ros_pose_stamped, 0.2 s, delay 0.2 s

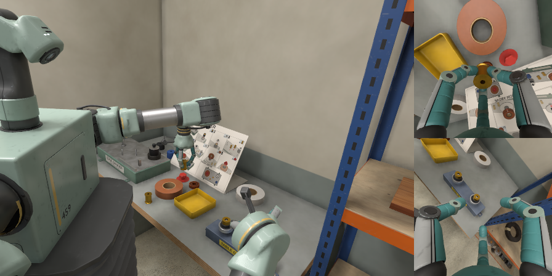R 538 39 1042, 25 78 -57, 95 -30 0, 72, tips 0 -44 147, 38 22 147, -38 22 147. L 309 581 941, 0 -1 -100, -72 69 -1, 20, tips 0 17 147, 16 -9 147, -16 -9 146. Base. Camera 366 -471 1486, 4 93 -36, 100 -2 5
right_pose: {position: {x: 0.5376, y: 0.0392, z: 1.0420}, orientation: {x: -0.716, y: -0.523, z: -0.374, w: 0.272}}
right_gripper: {position: 0.0718}
right_thumb: {thumb_x: 0.0000, thumb_y: -0.0437, thumb_z: 0.1465}
right_index: {index_x: 0.0379, index_y: 0.0220, index_z: 0.1469}
right_middle: {middle_x: -0.0382, middle_y: 0.0222, middle_z: 0.1469}
left_pose: {position: {x: 0.3094, y: 0.5809, z: 0.9407}, orientation: {x: -0.391, y: 0.921, z: -0.003, w: 0.000}}
left_gripper: {position: 0.0198}
left_thumb: {thumb_x: 0.0000, thumb_y: 0.0169, thumb_z: 0.1465}
left_index: {index_x: 0.0160, index_y: -0.0095, index_z: 0.1466}
left_middle: {middle_x: -0.0158, middle_y: -0.0091, middle_z: 0.1461}
base: {forward: 0.0000, left: 0.0000, turn_left: 0.000}

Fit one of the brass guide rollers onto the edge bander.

right_pose: {position: {x: 0.5377, y: 0.0392, z: 1.0419}, orientation: {x: -0.716, y: -0.523, z: -0.374, w: 0.273}}
right_gripper: {position: 0.0717}
right_thumb: {thumb_x: 0.0000, thumb_y: -0.0438, thumb_z: 0.1458}
right_index: {index_x: 0.0379, index_y: 0.0220, index_z: 0.1470}
right_middle: {middle_x: -0.0381, middle_y: 0.0223, middle_z: 0.1470}
left_pose: {position: {x: 0.2205, y: 0.6522, z: 0.9676}, orientation: {x: -0.483, y: 0.876, z: 0.001, w: 0.000}}
left_gripper: {position: 0.0050}
left_thumb: {thumb_x: 0.0000, thumb_y: 0.0007, thumb_z: 0.1385}
left_index: {index_x: -0.0041, index_y: 0.0028, index_z: 0.1346}
left_middle: {middle_x: 0.0034, middle_y: 0.0026, middle_z: 0.1341}
base: {forward: -0.0001, left: 0.0001, turn_left: 0.000}
